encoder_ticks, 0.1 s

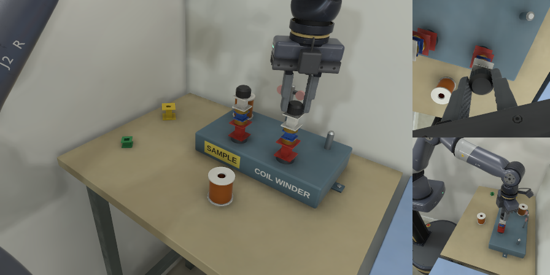R joints 16 53 49 0 78 -45, 634 -161 179, -1 1 -100, 48 -88 -1, 29. Torso joints 529. Camera 89 -316 451, 71 46 -54, 55 -83 2
2227,2656,2606,2051,2934,1541,29,529

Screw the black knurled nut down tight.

2226,2658,2603,2044,2942,1851,26,529
